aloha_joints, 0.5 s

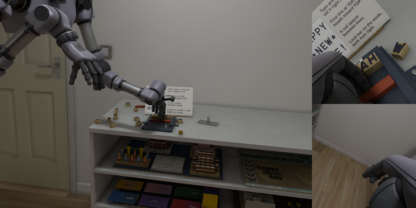R joints 12 36 131 -147 99 -157, 430 -247 345, 0 0 -100, 100 0 0, 96, tips 15 -12 123, 26 105 124, 5 106 125, -16 106 122, -40 102 103. L joints 9 7 66 -29 -87 108, 404 435 26, -3 -1 -100, 27 -96 0, 17, tips 14 -31 124, 22 -63 125, 5 -63 125, -12 -43 56, -28 -40 51. Torso joints 783. Base. Camera 1062 -1072 558, -40 88 -26, 90 42 4
[0.166, 0.117, 1.147, -0.501, -1.521, 1.884, 0.17, 0.014, -0.031, 0.124, 0.022, -0.063, 0.125, 0.005, -0.063, 0.125, -0.012, -0.043, 0.056, -0.028, -0.040, 0.051, 0.208, 0.631, 2.287, -2.570, 1.729, -2.738, 1.00, 0.015, -0.012, 0.123, 0.026, 0.105, 0.124, 0.005, 0.106, 0.125, -0.016, 0.106, 0.122, -0.040, 0.102, 0.103, 0.783, 0.000, 0.000, 0.000]

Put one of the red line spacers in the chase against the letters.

[0.166, 0.102, 1.133, -0.554, -1.518, 1.899, 0.24, 0.014, -0.028, 0.124, 0.022, -0.068, 0.125, 0.005, -0.067, 0.125, -0.012, -0.043, 0.056, -0.028, -0.041, 0.051, 0.208, 0.632, 2.287, -2.569, 1.729, -2.738, 1.00, 0.015, -0.012, 0.123, 0.026, 0.105, 0.124, 0.005, 0.106, 0.125, -0.016, 0.106, 0.122, -0.040, 0.102, 0.103, 0.783, 0.000, 0.000, 0.000]
